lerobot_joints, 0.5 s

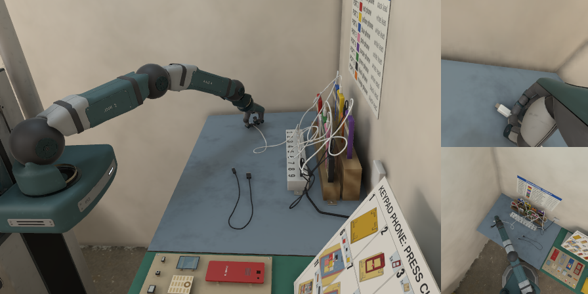R joints -54 76 41 24 17, 505 656 -3, -12 13 -98, 76 65 0, 0, tips 18 37 106, 19 52 107, 7 44 68. Torso joints 623. Base. Camera 611 -655 606, -17 87 -46, 99 13 -11
{"j1.pos": -54.1, "j2.pos": 76.2, "j3.pos": 41.5, "j4.pos": 24.3, "j5.pos": 16.6, "grip.pos": 0, "thumb_x.pos": 17.7, "thumb_y.pos": 36.8, "thumb_z.pos": 105.5, "index_x.pos": 19.2, "index_y.pos": 51.7, "index_z.pos": 106.9, "middle_x.pos": 6.5, "middle_y.pos": 44.1, "middle_z.pos": 68.4, "t1.pos": 623.5, "forward.pos": 0.0, "left.pos": 0.0, "turn_left.pos": 0.0}

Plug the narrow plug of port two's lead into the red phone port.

{"j1.pos": -54.1, "j2.pos": 72.3, "j3.pos": 43.4, "j4.pos": 26.3, "j5.pos": 16.6, "grip.pos": 0, "thumb_x.pos": 18.7, "thumb_y.pos": 42.3, "thumb_z.pos": 103.6, "index_x.pos": 20.2, "index_y.pos": 47.1, "index_z.pos": 105.1, "middle_x.pos": 6.5, "middle_y.pos": 44.1, "middle_z.pos": 65.4, "t1.pos": 623.5, "forward.pos": 0.0, "left.pos": 0.0, "turn_left.pos": 0.0}
